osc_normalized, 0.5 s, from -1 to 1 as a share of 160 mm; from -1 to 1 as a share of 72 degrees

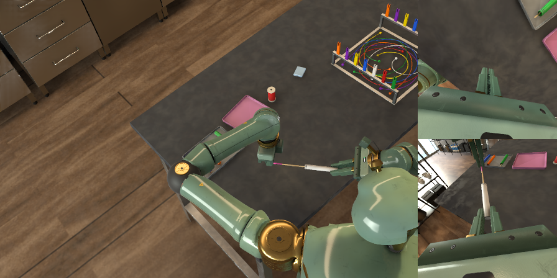R 437 130 104, -1 86 -50, 100 1 0, 14. L 436 336 112, 0 0 -100, 100 0 0, 3. Camera -343 149 1399, 53 26 -81, 23 -96 -16

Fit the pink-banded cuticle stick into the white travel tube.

[0.000, 0.000, 0.000, 0.000, 0.000, 0.000, 1.00, 0.001, -0.392, -0.001, 0.000, 0.000, 0.000, 1.00]
